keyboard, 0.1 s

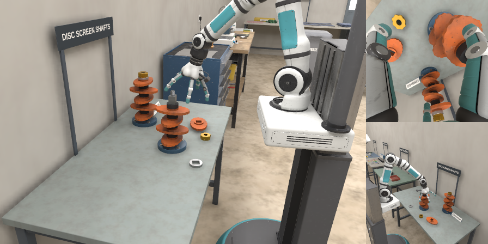R 26 457 1365, -25 96 10, -93 -27 25, 158, tips 0 -103 138, 98 -32 139, 61 83 139, -61 84 139, -99 -32 138. Base. Camera 703, 1 41 91, 100 -2 0

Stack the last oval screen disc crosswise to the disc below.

> d4 f4 w8 i2 q3 l1
